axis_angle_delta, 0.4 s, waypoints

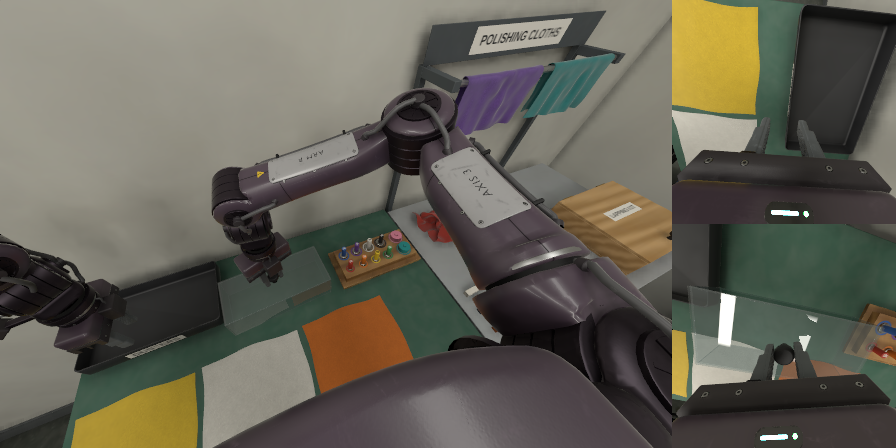R 450 10 155, 0 0 -100, 35 -94 0, 27. L 434 319 171, 0 0 -100, 100 1 0, 39. Base. Camera 129 -28 685, 61 -25 -75, -38 -92 0

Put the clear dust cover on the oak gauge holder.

right position: 0.2 -2.8 4.0; rotation: -0.55 0.83 0.01 0.1; gripper: 0.0
left position: 0.0 0.0 0.0; rotation: 0.62 -0.75 0.22 0.1
base: 0.0 0.0 0.0
